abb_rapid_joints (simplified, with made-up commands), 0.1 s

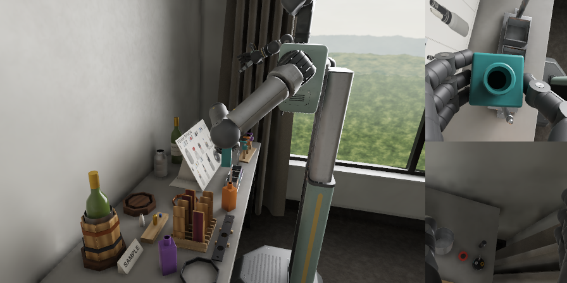R joints 103 132 -68 141 -58 2 171, 379 -525 1372, 86 -9 -50, 14 -90 41, 126, tips 0 -75 145, 23 74 147, 0 74 147, -23 74 147. L joints 45 40 -75 124 -57 -28 155, 348 -15 995, 6 -55 -83, -99 -11 0, 45, tips 0 32 145, 23 -31 147, 0 -31 147, -23 -31 147. Torso joints 916. Base. Camera 121 1274 1533, 22 -91 -36, -97 -24 3
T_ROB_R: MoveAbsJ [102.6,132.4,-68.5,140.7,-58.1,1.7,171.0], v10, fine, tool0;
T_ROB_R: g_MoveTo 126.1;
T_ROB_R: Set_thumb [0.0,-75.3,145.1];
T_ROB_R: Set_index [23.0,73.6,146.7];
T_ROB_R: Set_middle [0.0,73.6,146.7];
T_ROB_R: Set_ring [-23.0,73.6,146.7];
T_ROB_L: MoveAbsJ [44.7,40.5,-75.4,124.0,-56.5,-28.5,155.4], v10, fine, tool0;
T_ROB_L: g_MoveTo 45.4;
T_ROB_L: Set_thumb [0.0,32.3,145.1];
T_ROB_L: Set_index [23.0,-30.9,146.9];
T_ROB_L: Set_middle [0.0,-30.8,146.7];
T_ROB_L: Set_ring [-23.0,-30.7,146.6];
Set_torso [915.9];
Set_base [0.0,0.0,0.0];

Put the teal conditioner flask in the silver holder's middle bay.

T_ROB_R: MoveAbsJ [102.6,132.4,-68.3,140.7,-58.1,1.8,171.1], v10, fine, tool0;
T_ROB_L: MoveAbsJ [44.2,34.7,-78.7,122.8,-55.5,-32.1,154.8], v400, fine, tool0;
T_ROB_L: g_MoveTo 30.2;
T_ROB_L: Set_thumb [0.0,21.2,143.0];
T_ROB_L: Set_index [23.0,-24.9,145.9];
T_ROB_L: Set_middle [0.0,-24.9,145.7];
T_ROB_L: Set_ring [-23.0,-24.8,145.6];
Set_base [-0.1,-0.1,0.0];
